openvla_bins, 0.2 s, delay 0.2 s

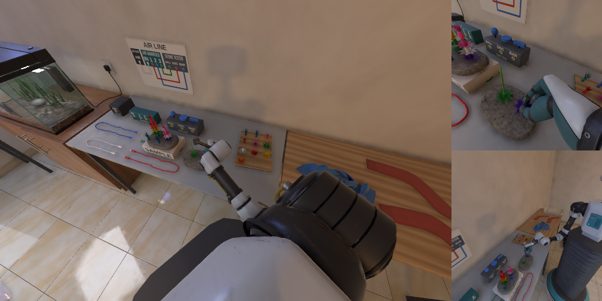R -110 17 800, -46 52 72, 10 -77 63, 1, tips 15 34 124, 16 57 125, 6 44 68, -10 41 60, -22 40 54. Base. Head -40 51. Camera 705, 0 -63 -78

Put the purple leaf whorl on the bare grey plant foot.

129 129 130 128 128 128 1 128 128 128 128 128 128 128 128 128 128 128 128 128 128 128 128 128 128 128 128
